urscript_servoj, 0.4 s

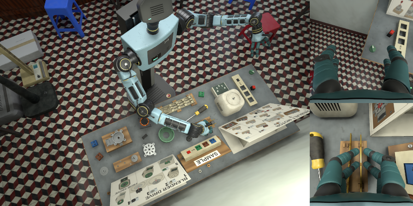R joints 53 15 -47 56 73 -67 39, 623 -36 834, 19 59 -79, 95 -30 0, 8, tips 19 -12 131, 19 12 131, -19 12 131, -19 -12 131. L joints 2 52 33 88 -117 77 -112, 498 593 957, 67 -1 -74, -2 -100 0, 112, tips 19 66 131, 19 -66 131, -19 -66 131, -19 66 131. Torso joints 672. Base. Camera 599 -467 2043, -26 22 -94, 67 74 -1
servoj([0.9326, 0.2569, -0.8181, 0.9826, 1.2674, -1.1645, 0.6771]) # right
rq_move(236) # right
set_thumb([0.019, -0.012, 0.131]) # right
set_index([0.019, 0.012, 0.131]) # right
set_middle([-0.019, 0.012, 0.131]) # right
set_ring([-0.019, -0.012, 0.131]) # right
servoj([0.0297, 0.9150, 0.5814, 1.5374, -2.0484, 1.3487, -1.9631]) # left
rq_move(0) # left
set_thumb([0.019, 0.066, 0.131]) # left
set_index([0.019, -0.066, 0.131]) # left
set_middle([-0.019, -0.066, 0.131]) # left
set_ring([-0.019, 0.066, 0.131]) # left
set_torso([0.672])
set_base([0.000, 0.000, 0.0000])

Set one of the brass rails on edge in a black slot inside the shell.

servoj([0.9329, 0.2556, -0.8181, 0.9804, 1.2677, -1.1638, 0.6760]) # right
rq_move(255) # right
set_thumb([0.019, -0.005, 0.131]) # right
set_index([0.019, 0.006, 0.131]) # right
set_middle([-0.019, 0.006, 0.131]) # right
set_ring([-0.019, -0.006, 0.131]) # right
servoj([0.0305, 0.9153, 0.5806, 1.5367, -2.0483, 1.3486, -1.9631]) # left
